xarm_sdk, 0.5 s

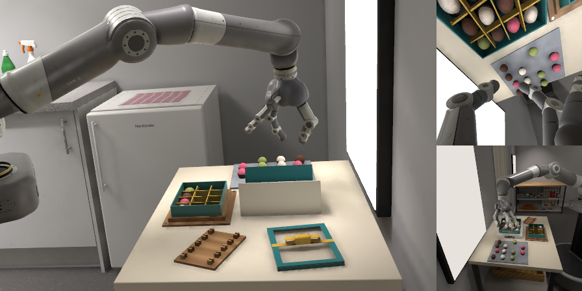R 845 14 150, 16 16 -97, -50 86 6, 39, tips 0 -32 176, 30 125 157, 0 30 178, -30 124 157. Base. Camera 167 -1112 515, 36 89 -28, 91 -40 -9
arm.set_servo_cartesian([845.4, 14.0, 150.2, 176.2, 12.8, -150.7])
arm.set_gripper_position(219)
arm.move_thumb(0.0, -32.4, 175.8)
arm.move_index(30.3, 124.8, 156.9)
arm.move_middle(0.0, 30.2, 178.1)
arm.move_ring(-30.3, 124.5, 156.7)
base.move(0.0, 0.0, 0.0)

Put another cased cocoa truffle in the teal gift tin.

arm.set_servo_cartesian([872.8, 18.1, 74.3, 175.6, 15.8, -156.2])
arm.set_gripper_position(222)
arm.move_thumb(0.0, -32.6, 175.8)
arm.move_index(30.3, 124.3, 157.2)
arm.move_middle(0.0, 30.1, 178.1)
arm.move_ring(-30.3, 124.3, 156.9)
base.move(0.1, 0.0, 0.0)
